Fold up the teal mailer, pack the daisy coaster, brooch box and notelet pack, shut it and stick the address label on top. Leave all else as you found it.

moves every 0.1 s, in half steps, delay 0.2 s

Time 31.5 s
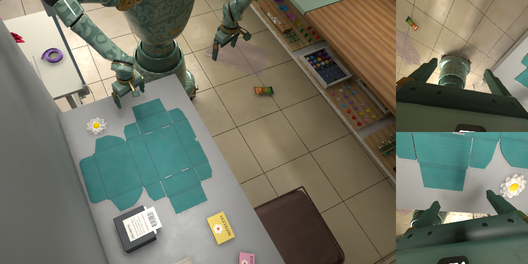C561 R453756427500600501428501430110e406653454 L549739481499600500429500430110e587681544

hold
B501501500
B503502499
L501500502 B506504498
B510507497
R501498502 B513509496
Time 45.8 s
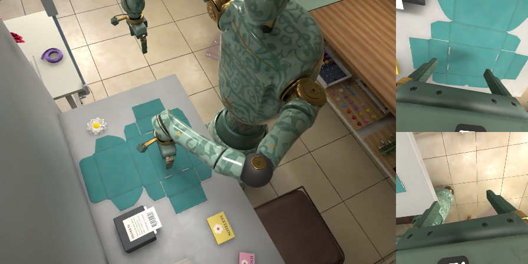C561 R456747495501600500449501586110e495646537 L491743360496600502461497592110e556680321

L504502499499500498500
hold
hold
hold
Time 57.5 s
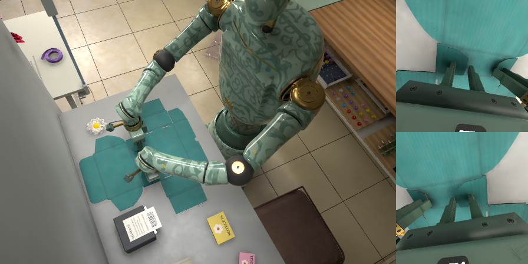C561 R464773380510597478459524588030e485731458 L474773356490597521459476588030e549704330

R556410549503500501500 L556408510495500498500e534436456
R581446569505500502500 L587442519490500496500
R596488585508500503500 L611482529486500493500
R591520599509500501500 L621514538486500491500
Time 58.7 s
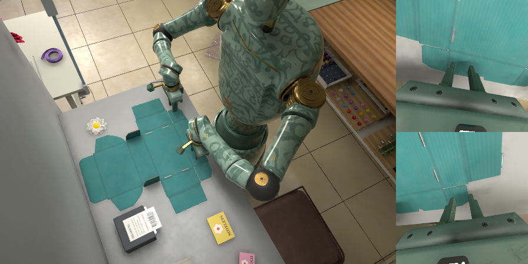C561 R498769427505599488458513590030e484735502 L522769373499600500458500591030e564694317

hold
hold
hold
R500502500
hold
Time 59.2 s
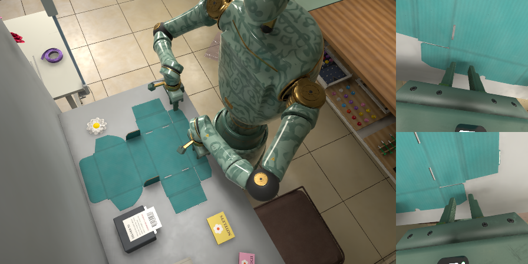C561 R498769427505599489458512590030e484735502 L522769373500600500458500591030e564694317

hold
hold
R501520502 L502518499
R501538502 L501536497
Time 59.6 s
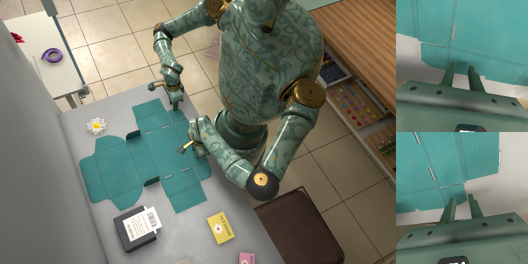C561 R498769427505599489458512590030e484735502 L522769373500600500458500591030e564694317

R500540500 L501542497
R501532497 L502536499
R504518494 L503522501
R508514488
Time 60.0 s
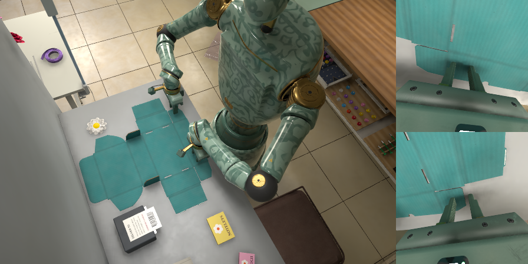C561 R498776427505599489458512590031e488739503 L522776373499600500458500591030e564699317

R509512486 L502516499499500498500
R510510483
R510502483
R510494483e509510494
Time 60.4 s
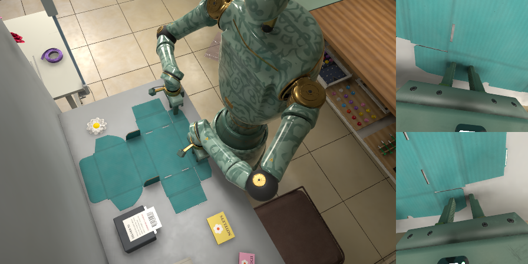C561 R498776426504600491458509590033e487739501 L522776373499600500458500591030e564699317

R504482490
R504470490
R507464484
R506462483
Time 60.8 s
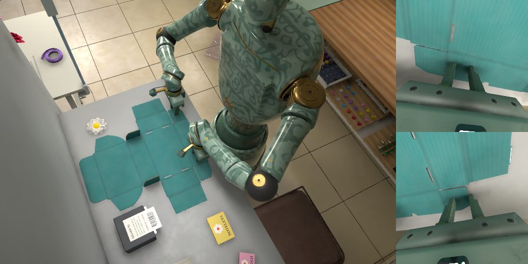C561 R500773424505599490458512590030e486738499 L522776373499600500458500591030e564699317

R509462479
R512464471
R517466461497500499500
R520472453497500497500e494492446
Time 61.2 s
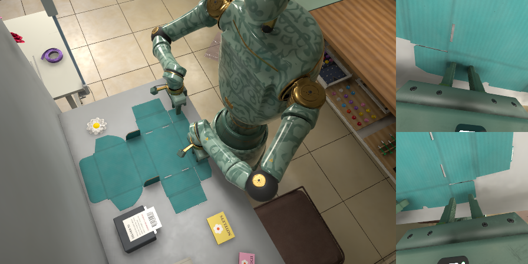C561 R502765419505599489458512590030e481733492 L522776373499600500458500591030e564699317

R525484445494500496500e506506444
R528496440492500497500e517516446
R525512445492500497500
R521526455490500496500 L502514499
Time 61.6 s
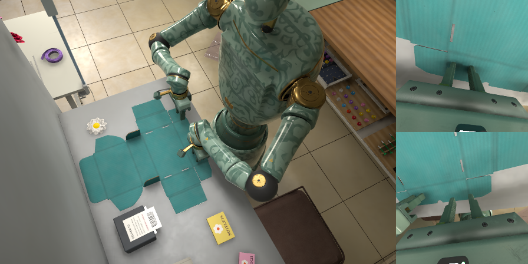C561 R507761408507599485458517589030e481733480 L522776373499600500458500591030e564699317

R512540471490500496500 L502500499
R504550488492500497500 L505484496
R501548497495500498500e541542522 L516472470505500502500
R503538501e534532516 L530470441510500504500
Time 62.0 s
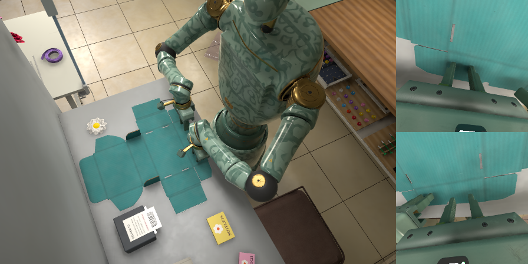C561 R510769401510597479459523588030e489742478 L522775372500600500458500591030e564698317

R503528501 L538482423513500506500
R500518500 L537494421510500504500
R499512503 L531510438508502503500
L520524458505500502500
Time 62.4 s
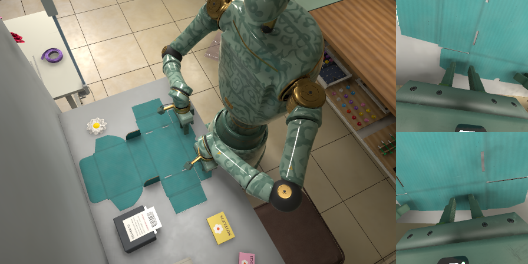C561 R510775401511597478459525588030e494746481 L530771357496600508458491590030e585695308

L509532479503500501500
L501530497
L497518508
R500512500 L494510511
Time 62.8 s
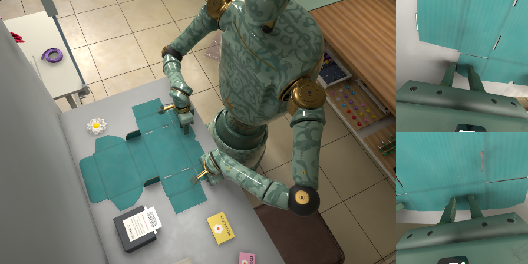C561 R510775401510597478459524588029e494746481 L532776352495599511458488590031e592698307

L493508516
L490506519
L491500516
L494490511
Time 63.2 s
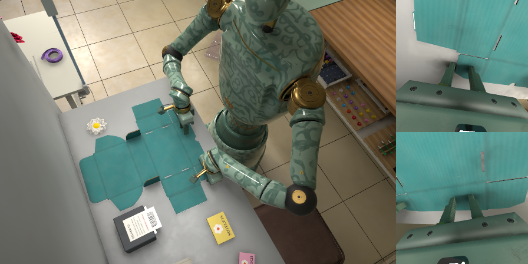C561 R510775401510597478459524588030e494746480 L532776353496599509458490590032e590698307

L492478512
L491468516
L490464519
L490464523
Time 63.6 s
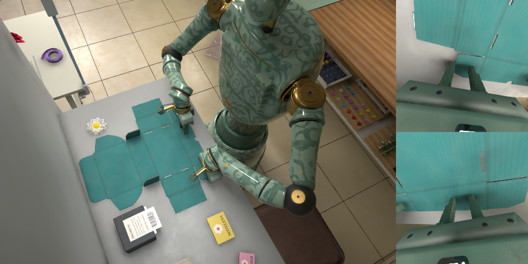C561 R510775401510597479459523588031e494746480 L531772354495599509458490590033e590696307

R502510499497500499500 L485464532
L481464540
L476470548505500502500
L473478556508500503500
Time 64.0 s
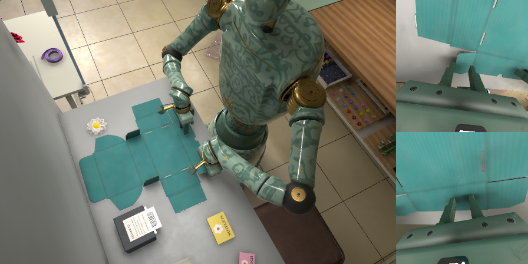C561 R510775401509597479459523588031e494746480 L529764358495599509458490590032e586692308

L467492565510500504500
L466508567511500506500
L469526557511500506500
L476538544511500506500
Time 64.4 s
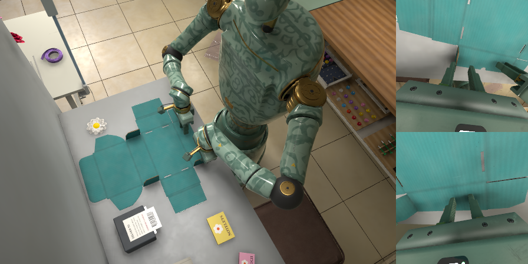C561 R510775401509597478459524588030e494746481 L524759371494599514458485590029e575691311

L485552523509500505500
L494552513509500505500
L498546505
L500538500
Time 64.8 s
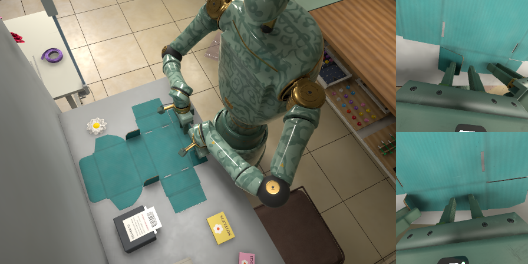C561 R510775401510597478459524588030e494746481 L520769378491597521459477588030e573699313

L500528500
L500520500
hold
L500518500
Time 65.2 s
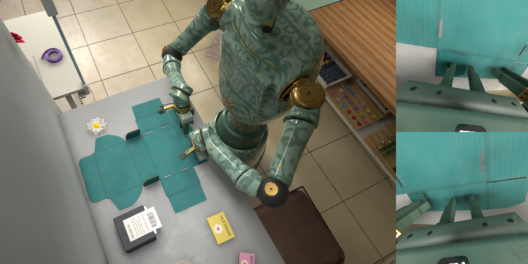C561 R510775401509597478459524588030e494746481 L520774378490597521459477588030e573702313

hold
R502504499 L500512500
R501468497 L500478500
R499430496499496498500 L501442502503504501500
R483420494496474506500 L501434508497526503500
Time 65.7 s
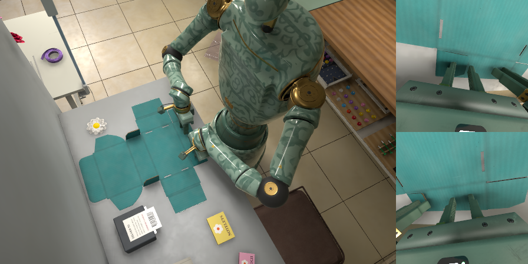C561 R510774401510597478459524588030e492745480 L520773378490597521459477588030e573701313

R464440491494448511500e471464481 L503456514489550504500
R449470486493430516500e493488483 L502482516484568504500
R443492480492418518500e507504484 L503498512483582505500
R444508477491412521500e519514482 L504506509481588506500
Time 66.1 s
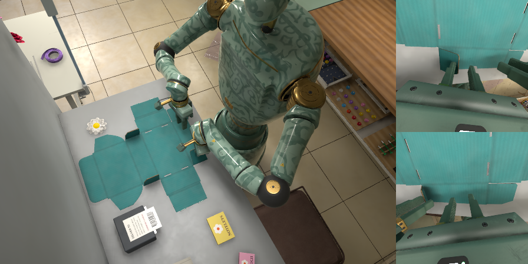C561 R504760399510597478436524573030e485737476 L521762379492598518483481597030e569695314

R445516475491410521500e525518477 L504510511481588506500
R448524473491412521500e528520472 L503514514479588506500
R452530472491414521500e529518469 L504516516479588506500
R456530470491418521500e527514470 L504516516481586506500
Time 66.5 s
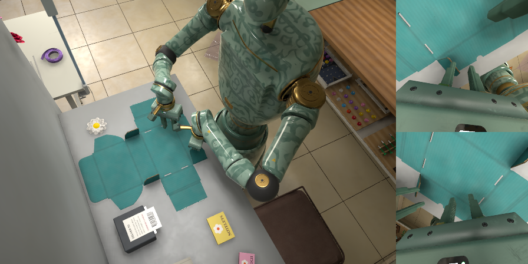C561 R492762394511597478402515516030e490741471 L521764382496600507547495588030e561696318

R462528474492426518500e521508472 L503514514483580505500
R476518484494454513500 L502510510489550504500
L501504504496518501500
hold
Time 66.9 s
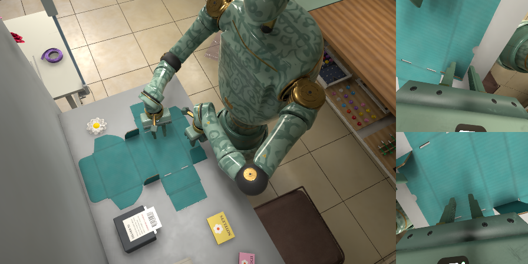C561 R483768388512597478408502460030e494742465 L522767385493600496589508545030e556698322

hold
hold
hold
hold
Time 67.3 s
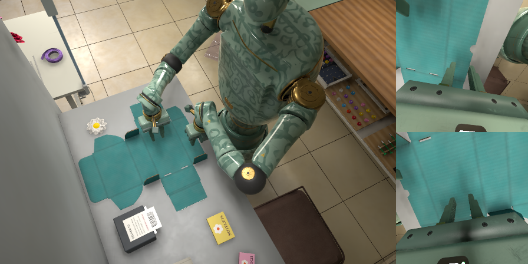C561 R483768388510597478409500458030e494742465 L522768385492600496590509542030e556698322

hold
R504476511502506499500 L500464500
R507454523503516497500 L499434498500494500500
R512460542504542494500 L499444496506466500500
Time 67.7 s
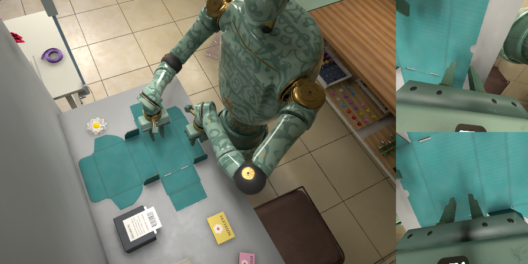C561 R483768388510597478409500458030e493742466 L522767385492600496590508542030e556696322

R518478557509566490500 L498474494512434497500
R520492567510576487500e469486564 L494490491513416495500
R522498573510578487500e475486568 L494494491513412495500
R524500577512578487500e476480570 L497496493516412496500
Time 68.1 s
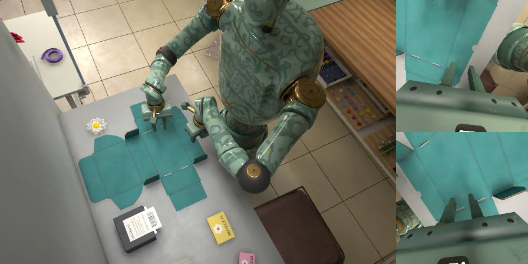C561 R486761398507598479400506493030e486738477 L521757384494600499571504570030e557689320

R524498577512578487500e475474566 L496498491516412496500
R523498575512580487500e476472565 L498502490516410496500
R522502573512580487500e480470564 L497504493514412497500
R520508567512578487500e487474559 L497510493512420497500
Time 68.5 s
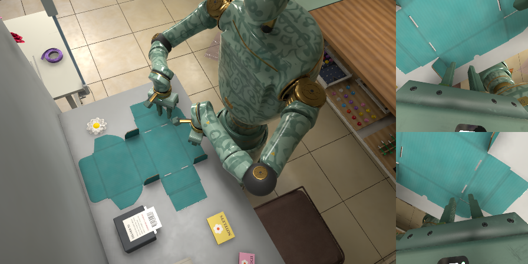C561 R491761414505598483414513550030e481734491 L520757382496600508512493599030e562687317

R519516559511570489500e497484553 L496522491512434497500
R514536542508544493500 L498544494507462497500
R507548523 L501558497502486499500
R503536512 L502542499
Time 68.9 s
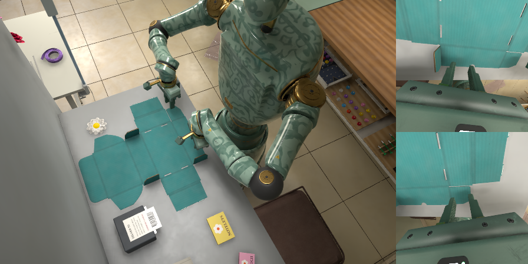C561 R495763427505599488453513588030e481731503 L519760380493599514458484590030e565691315

R501512504500500500500
L500500500
hold
hold
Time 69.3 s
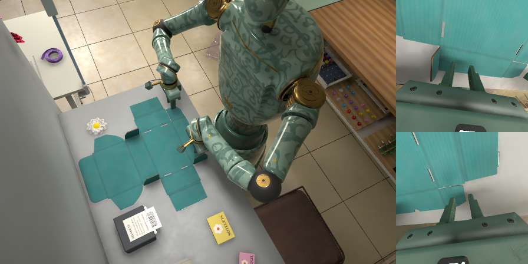C561 R495770429506599489456512589030e483734505 L519768380493599514456484588030e565694316

hold
R500518500 L502522499
R501538502 L503544497
R503542501e528530506 L504550499
R502532499 L502540499
